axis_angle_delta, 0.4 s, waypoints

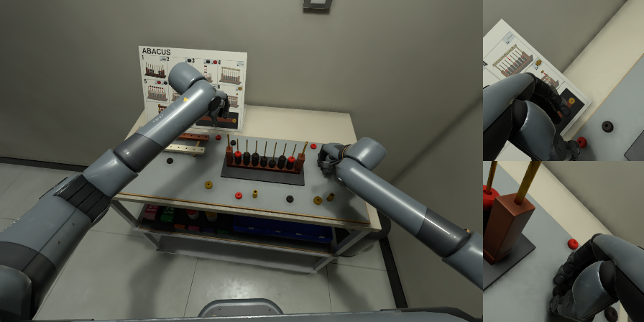R 565 -305 29, 1 0 -100, 100 2 1, 16, tips 16 28 124, 25 60 126, 6 62 124, -13 40 61. L 691 59 148, -1 0 -100, -90 43 0, 35, tips 17 -21 123, 26 -72 125, 6 -72 125, -13 -40 67. Camera 124 -1 635, 62 -2 -79, -3 -100 0

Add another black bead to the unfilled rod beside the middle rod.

right position: -0.1 0.0 -0.2; rotation: -0.37 0.93 0.03 0.3; gripper: 0.1; thumb: 0.1 0.7 -0.1; index: 0.0 -0.5 -0.1; middle: 0.0 -0.2 -0.1; ring: 0.0 0.1 -0.1
left position: 3.5 1.7 -6.7; rotation: -0.02 -0.23 -0.97 3.0; gripper: 3.5; thumb: 0.0 0.1 0.0; index: 0.0 0.0 0.0; ring: 0.0 0.0 0.0
